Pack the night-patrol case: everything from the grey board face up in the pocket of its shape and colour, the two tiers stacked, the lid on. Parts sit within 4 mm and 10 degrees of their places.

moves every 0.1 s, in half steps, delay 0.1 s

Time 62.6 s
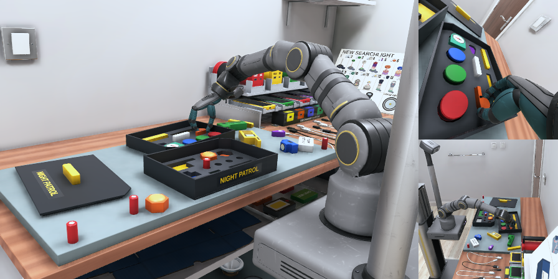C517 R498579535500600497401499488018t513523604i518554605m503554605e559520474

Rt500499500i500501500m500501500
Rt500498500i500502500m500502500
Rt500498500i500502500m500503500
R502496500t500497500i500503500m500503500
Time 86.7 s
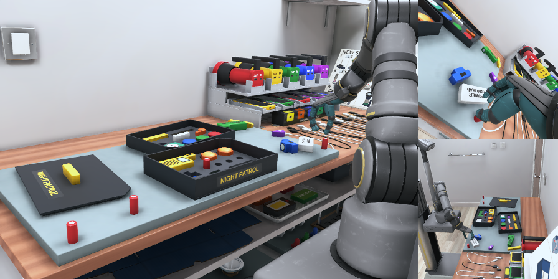C517 R585570515499600500441500581026t513520605i518558605m504558606e581498424

R511506509
hold
hold
hold
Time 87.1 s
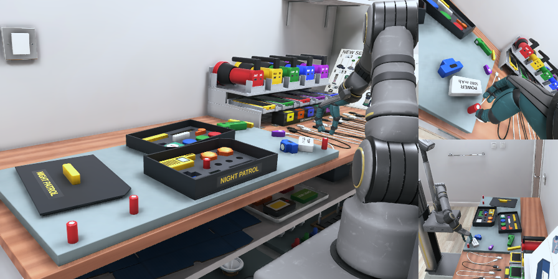C517 R588571517500600500446500584026t513520605i518558605m504558606e582499426

R498514502
R498528502
R500536502
R500534500t500504500i500498500m500497500
R498526500t500506500i500495500m500494500
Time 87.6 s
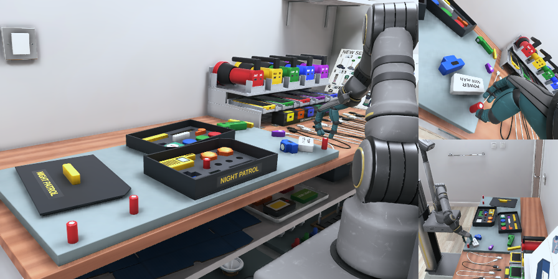C517 R588575518500600500446500584026t513520605i518558605m504558606e582500427

R498520500
Rt500505500i500495500m500494500
Rt500505500i500495500m500494500
Rt500505500i500495500m500494500
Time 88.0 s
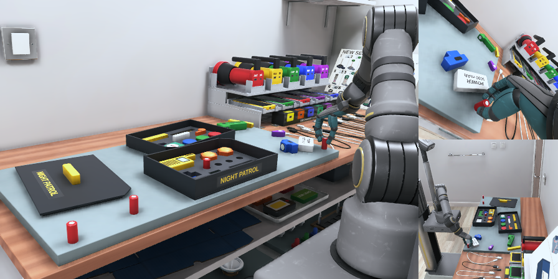C517 R588578517500600500446500584015t513526605i518554605m504553606e583501429

R500498500t500500499i500495500
R500486500t500505498i500498499m500499499
R498468498t501510497i500496498m500498498
R485440493500498500500t501514496i499495498m500498498
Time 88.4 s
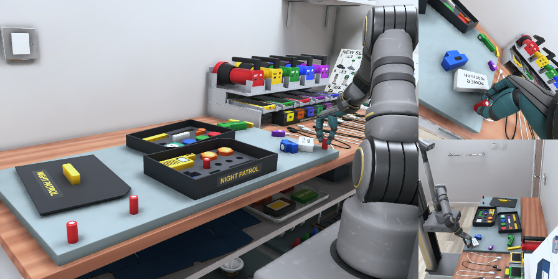C517 R588578517500600500446500584011t513526605i518550606m504549606e583501428

R466424483m500497498
R434434464500494500500t500508498i499496499
R407456446500492500500t500507498i500495498
R379480431500490500500
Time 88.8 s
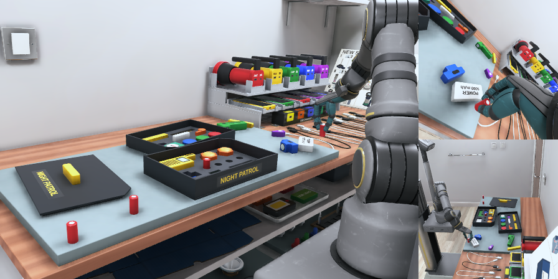C517 R584567515500600500445500584010t513529604i517551606m503550605e580497423

R363492424500488500500t500508498i500494498
R356498419500488500500t500510497m500496498
R356500417498488500500t500511497i499493498
R356500417498488502500
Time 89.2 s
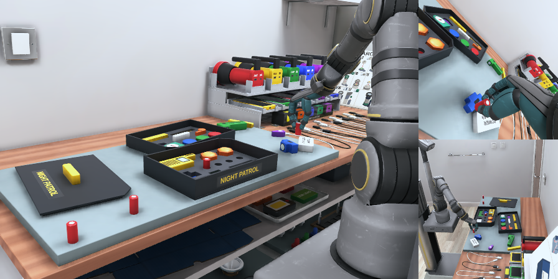C517 R562565502500600501440500580010t513528604i518551605m503550605e575490410

R356500419498488502500
R363500424500488500500
R377502431500490500500
R405518446500492500500
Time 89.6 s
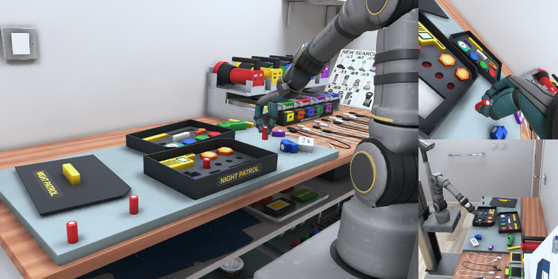C517 R537565488500600500435500576009t513529605i517551605m503550605e573488399

R436534464498494502500
R466546483
R485544493t500507497i500495498m501497499
R496532500500500500500
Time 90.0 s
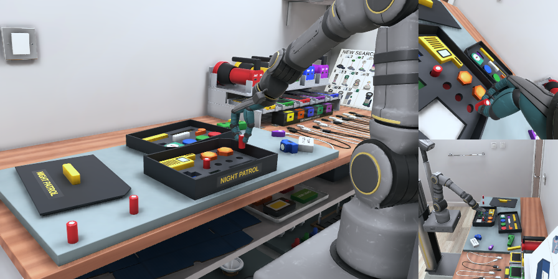C517 R523569480500600500432500573009t513529605i517551605m503550605e571488398

hold
R502504502t500508498i500496499
hold
hold
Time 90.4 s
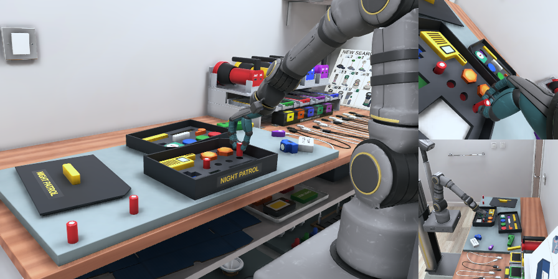C517 R523573480500600500432500573010t513528604i518551605m504550605e571488400

hold
hold
R500502500502500502500
R500504500505500506500
R500508498507500505500
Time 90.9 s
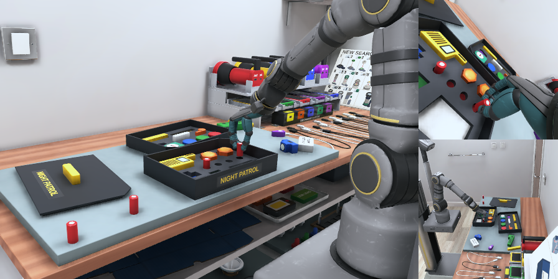C517 R523573480500600501432499573010t513528604i518551605m504550605e571488400

R502510500
R502512500
R500510502
R500510502
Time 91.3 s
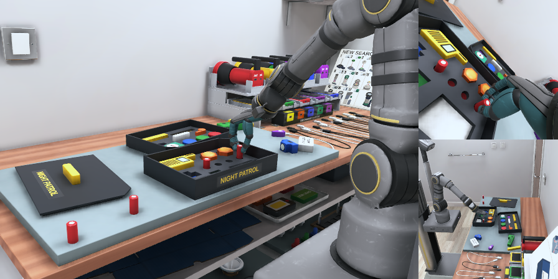C517 R523575480497600503432496573010t513528604i518551605m504550605e571488400

R500510502
R500510500
R500510500
R500508500
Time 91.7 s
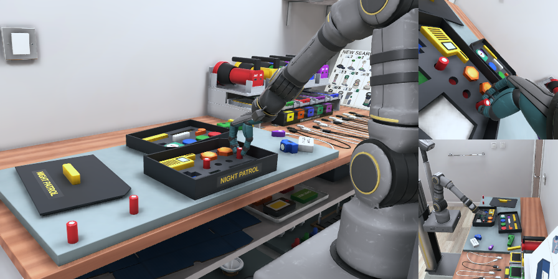C517 R523577480497600503432496573010t513528604i518551605m504550605e571488401

hold
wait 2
Rt501504499i500498499m500498499
R500500500500498500500t500499500i500499500m500499500
Ri500501500m500501500
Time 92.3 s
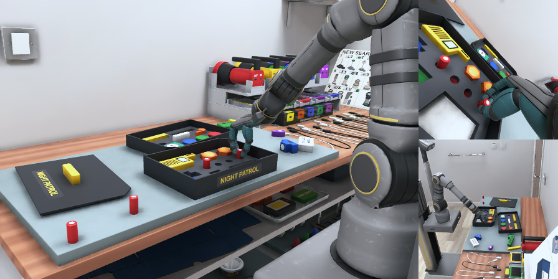C517 R523578480497600503432496573010t513528604i518551605m504550605e570488401

Rt500498500i500502500m500502500
Rt500498500i500503500m500503500
R498498502t500497500i500503500m500503500
R500484502t500495500i500505500m500506500
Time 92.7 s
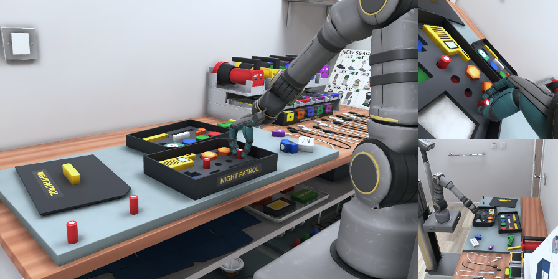C517 R523578479497600503431496572014t513526605i518553605m504552605e570489401

R502466504t500498500i500501500m500503500
R513454513498504500500t500494500i500506500m500507500
R530452525498508498500t500489500i499510500m500511500
R561466551496516496500t500484500i499516500m500515500
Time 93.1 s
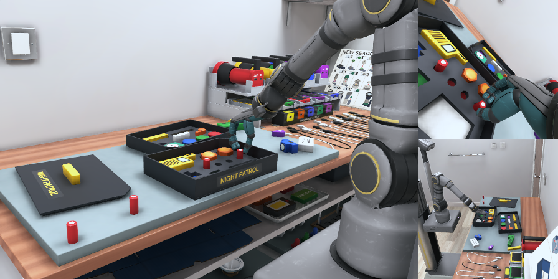C517 R524573480497600503431496572022t513522605i518556605m504557606e571488399

R589482572493524495500t500482500i500518500m500517500
R613496594491530495500
R624500603491532495500i500507500
R624502601491532495500
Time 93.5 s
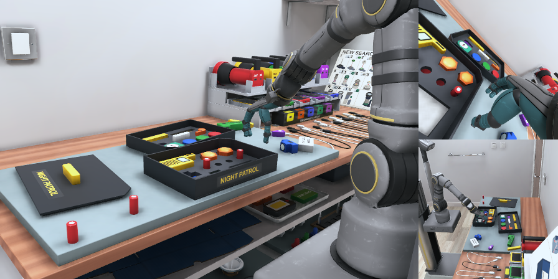C517 R537569491500600500441500580058t512504605i518575606m504575606e572489403

R613502592491530495500
R587506572493524495500
R561510551496516496500
R530510525
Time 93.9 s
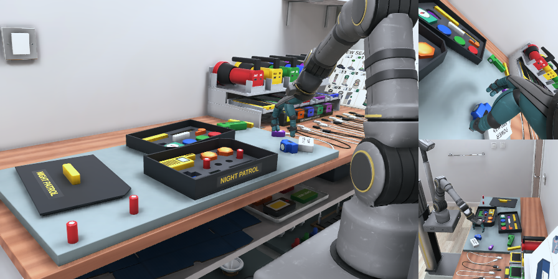C517 R557569507502600494456506590064t512501605i518578606m504577606e572492415

R513506511
hold
hold
hold
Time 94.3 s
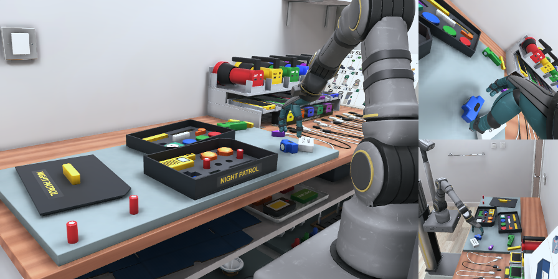C517 R561571510503600493459507591064t512501605i518578606m504577606e572494418

R498516500
R498530500
R500540500
R500538502t500502500i500498500m500497500
R500530500t500504500i500496500m500495500
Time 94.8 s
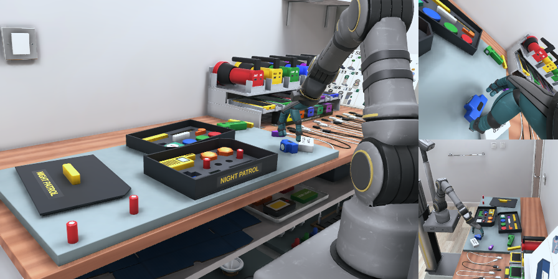C517 R561575510503600494459507591064t512501605i518578606m504577606e572494419

R500522500t500504500
R500512500t500504500i500496500m500495500
Rt500504500i500496500m500495500
Rt500504500i500496500m500495500
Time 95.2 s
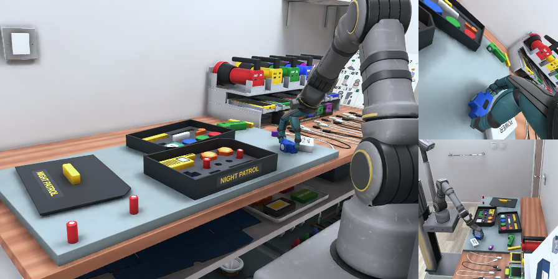C517 R561579510503600493459507591056t513505605i518574606m504572606e573495421

R498498500t500499500i500496500m500499500
R494486497500504500500i500496500
R485468487500508500500t500504500i500499500m500498499
R463442467500520500500t501513500i500496500m500496499
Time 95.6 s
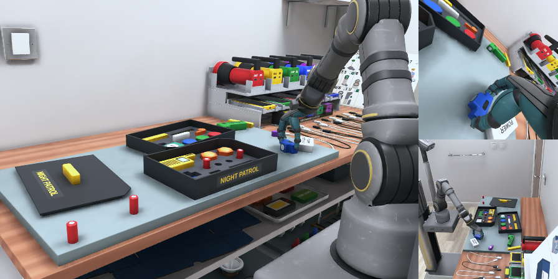C517 R560579510503600493459507591054t513504605i518570606m504570606e572495420

R439426443500530500500t501519499i500492500m500494499
R415434421500544500500i500491499
R399456407500552500500t500517498i500490499m500493499
R388478398498558500500
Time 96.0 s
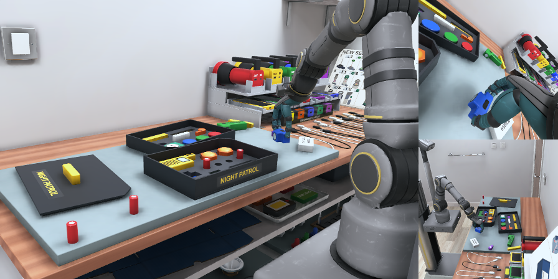C517 R552568502502600493474507596050t513507605i518570606m504570605e570490408

R384490394500562500500
R382496394500564500500t501516498
R382498394502564500500
R382500394500564500500
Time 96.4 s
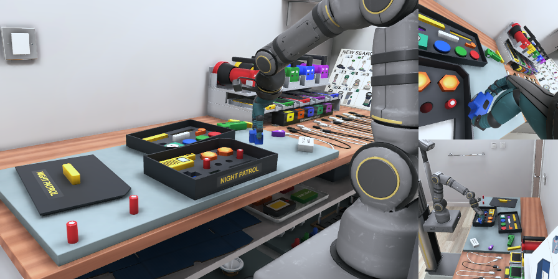C517 R532566483499600493509507599050t513507605i518570606m504570605e570488398

R382500394500564500500
R382500394500564500500
R384502394500562500500
R395518403498556500500
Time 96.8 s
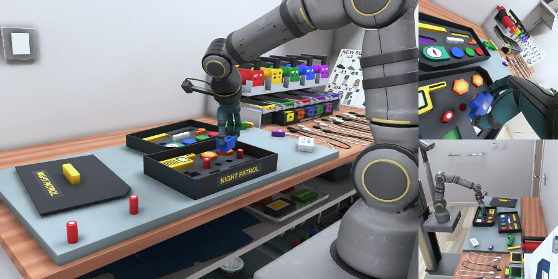C517 R511565465497600495545506589050t513507604i518570605m504570605e562489399

R410536416498548500500
R436546441498534500500
R461546465500522500500
R483530486
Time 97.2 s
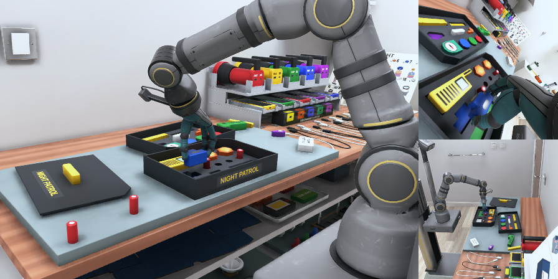C517 R495570449496600495570506572050t513507604i518570605m504570605e548494402

R496516496
hold
R502500502498500502500
hold
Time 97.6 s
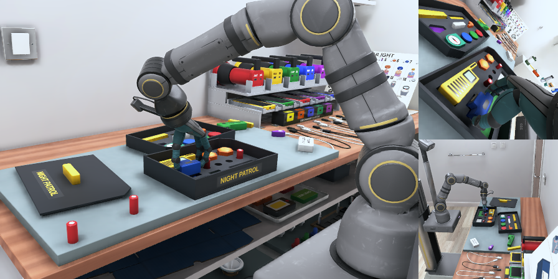C517 R492574447496600496573506568050t513507604i518570605m504570605e545496402

hold
hold
R502498502502498502500
R504498502506494501500
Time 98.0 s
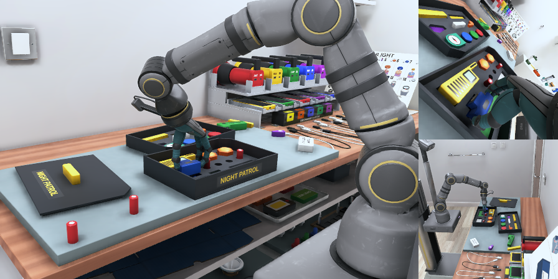C517 R492574447495600495573507568050t513507604i518570605m504570605e545496402

hold
R502500502
R502504502
R500510502
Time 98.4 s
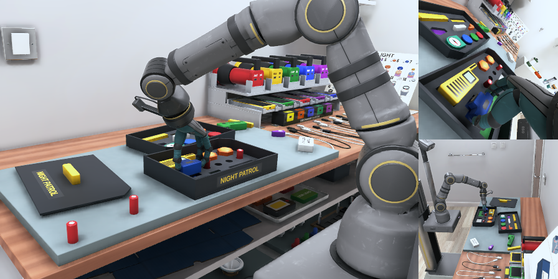C517 R493574447494600498571506570050t513507604i518570605m504570605e546495402

R500512502
R500512502
R500508500
R502508500
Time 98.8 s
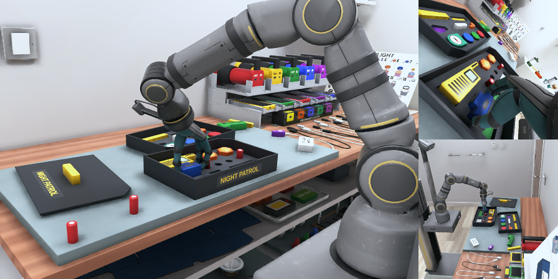C517 R493576447494600498571506570050t513507604i518570605m504570605e545496402

R502508500
R502510502
hold
hold
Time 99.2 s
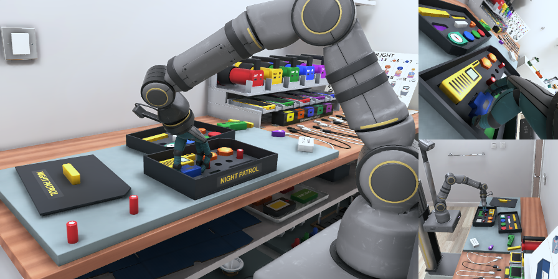C517 R493578447494600498571506570050t513507604i518570605m504570605e545496402

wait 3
Rt501511499i499493499m500495499
Rt500503500i500498500m500499500
R500498502500498500500t500499500i500501500m500501500
Rt500499500i500502500m500502500
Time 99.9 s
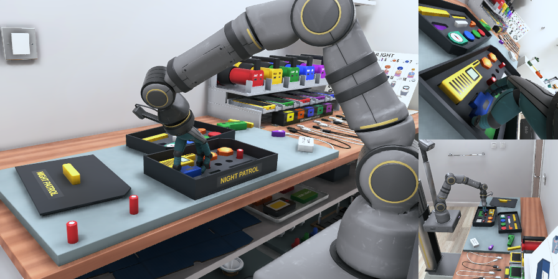C517 R493578447494600498571506570051t513507604i517570605m504570605e545496402

Rt500498500i500502500m500502500
R500496500t500498500i500503500m500503500
R500484500t500496500i500504500m500504500
R500468500t500498500m500504500
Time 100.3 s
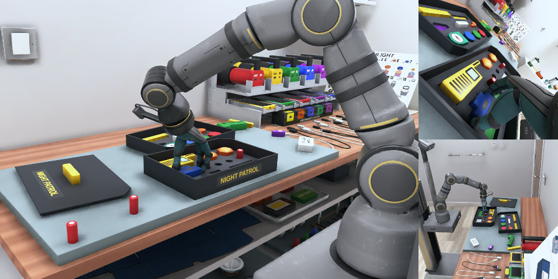C517 R493578447494600498570506571055t513504604i518572605m504572605e545496402

R495452494500496500500
R488446481500488500500t500504500i500497500m500497500
R468460453500472500500t500509500i500491500m500490500
R449478424502454498500t500512500i500488500m500488500
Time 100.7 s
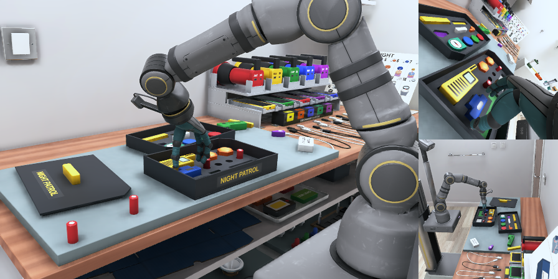C517 R492571446494600498569506573060t513503604i518575605m503575605e547495401

R428494396502436498500t500512500i500488500m500488500
R414498375502424498500t500511500i500493500m500495500
R408500366502418498500t500503500i500495500m500495500
R407500362504414498500t500503500i500496500m500496500
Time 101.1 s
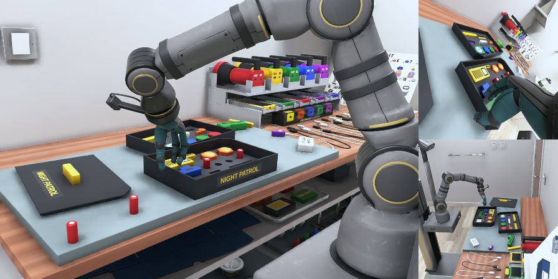C517 R481569430496600497541504591034t513516605i518562605m504562605e548494396

R407500360504414498500t500500499i500498500m500499500
R407500360502414498500t500506499i500495499m500498499
R407498364502418500500t499500500i500499500m500499500
R414500373502422500500t500505499i500496499m500497499
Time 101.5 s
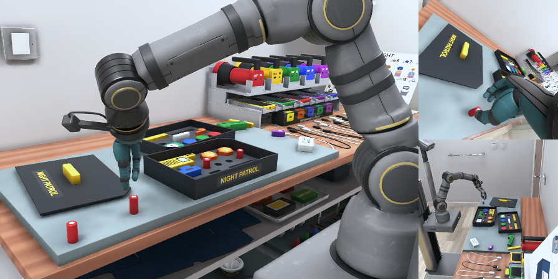C517 R465569405500600499491501600028t513519604i518558605m504560605e544495391

R428500396502436502500t500500501i500502500m500499500e469520489
R447500422502452502500
R468506457500472502500
R486512481
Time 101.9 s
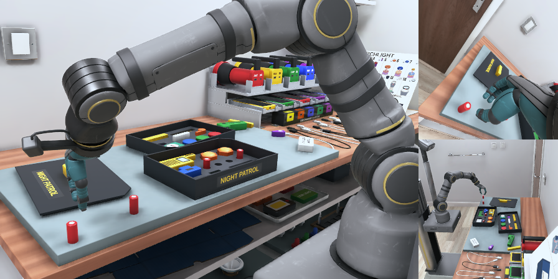C517 R452569386500600500452500588025t513521604i518558605m504558605e538499388

R498514496
hold
hold
R500498504500500500500
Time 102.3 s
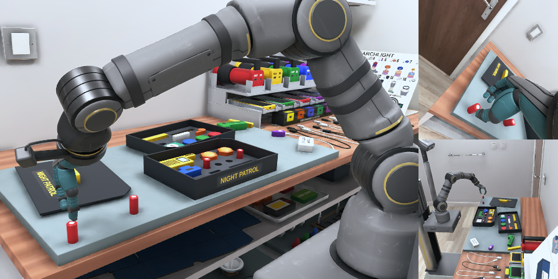C517 R450571383500600500447500585026t513520605i518559605m504558605e537500388

hold
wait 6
R502514502
R502528502
R502536502
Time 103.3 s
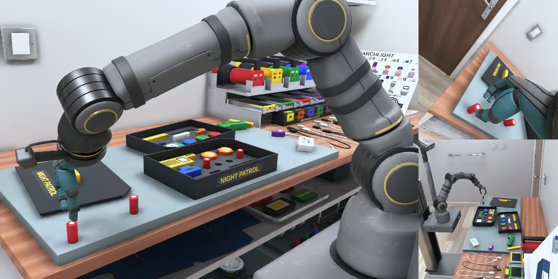C517 R450572383500600500447500585026t513520605i518559605m504558605e536500388

R500534502t500504499i500498500m500498500
R500526502t500506499i500496500m500496500
R502520502
Rt500504500i500496500m500496500
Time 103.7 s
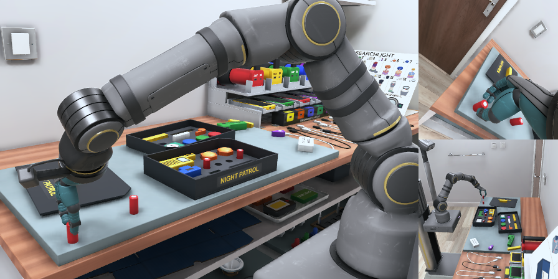C517 R450578383500600501447500585020t513524604i518556605m504556605e535501388

Ri500496500m500496500
R500500502t500502500i500496500m500496500
R500496502t500503500i500496500m500496500
R503484506t500499500i500501500m500496500
